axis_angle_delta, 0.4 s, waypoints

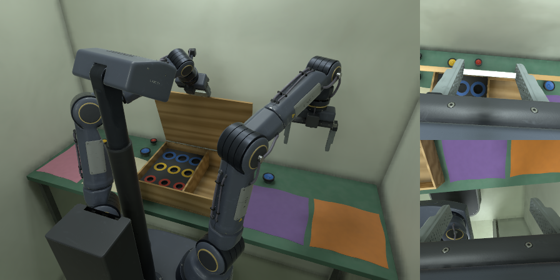R 342 -383 388, 0 0 -100, 0 -100 0, 110. L 527 40 423, 70 0 -71, 1 -100 0, 70. Base. Camera -417 -340 846, 79 28 -54, 34 -94 0

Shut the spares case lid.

right position: 0.0 0.0 0.0; rotation: -0.28 -0.96 0.00 0.1
left position: -5.9 -0.1 -1.8; rotation: 0.02 1.00 -0.01 4.5; gripper: 6.3
base: 0.0 0.0 0.0
